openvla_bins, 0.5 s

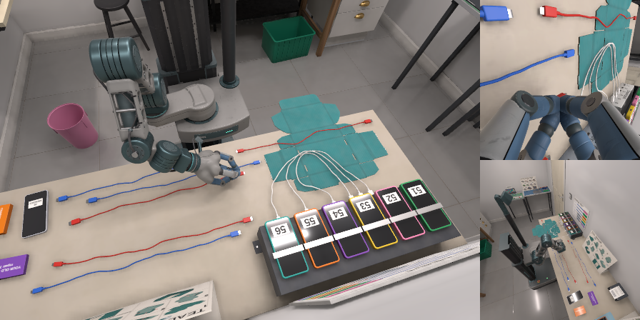R -20 43 885, 74 20 65, 60 26 -76, 0, tips 0 -9 158, 9 0 158, 0 9 158, -9 0 158. Base. Camera 1668, 2 -50 -86

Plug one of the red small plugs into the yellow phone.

196 108 122 127 132 134 0 128 128 128 128 128 128 128 128 128 128 128 128 128 128 128
